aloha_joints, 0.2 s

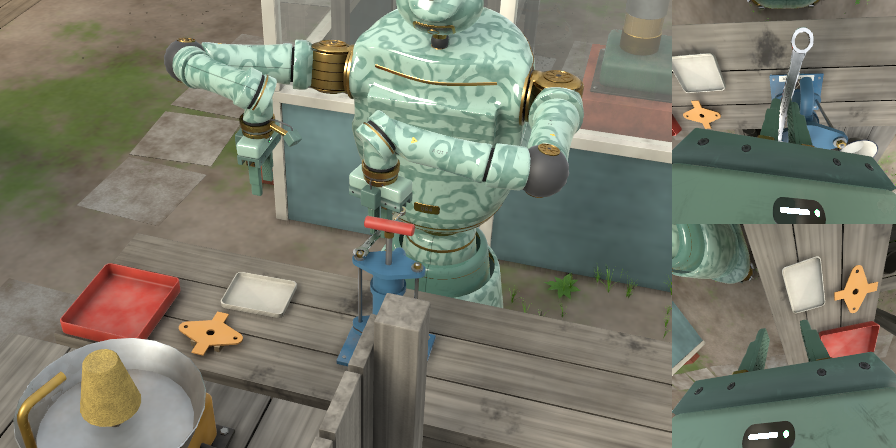R joints 119 69 -89 129 -118 122 -71, 398 -288 258, -1 0 -100, 100 0 -1, 44. L joints 108 9 -82 95 138 -122 -65, 458 -19 247, -1 0 -100, 24 97 0, 13. Torso joints 223. Base. Camera 1803 385 1316, -75 -28 -60, -33 94 -2
[1.883, 0.161, -1.427, 1.659, 2.410, -2.131, -1.142, 0.11, 2.071, 1.206, -1.554, 2.251, -2.056, 2.131, -1.238, 0.40, 0.223, 0.000, 0.000, 0.000]

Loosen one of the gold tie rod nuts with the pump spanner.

[1.880, 0.155, -1.429, 1.645, 2.403, -2.128, -1.139, 0.00, 2.071, 1.206, -1.554, 2.250, -2.056, 2.130, -1.239, 0.40, 0.223, 0.000, 0.000, 0.000]
